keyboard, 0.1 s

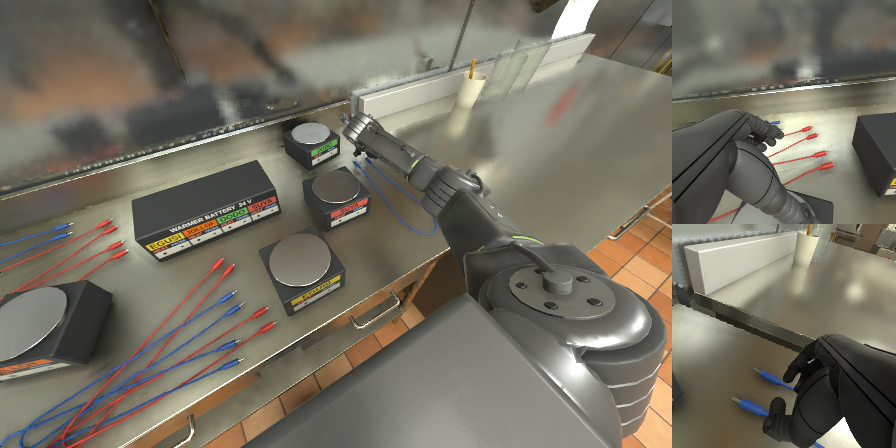R 91 488 693, -27 89 36, 86 5 51, 10, tips 15 23 90, 15 56 92, 6 36 62, -8 34 56, -18 33 50. L -567 343 179, 33 84 43, 77 3 -64, 81, tips 13 10 103, 18 -89 104, 3 -90 105, -11 -90 102, -24 -88 86. Base. Head -30 51. Camera 554, 0 78 62, 100 0 0

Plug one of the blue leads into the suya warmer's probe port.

R> f5
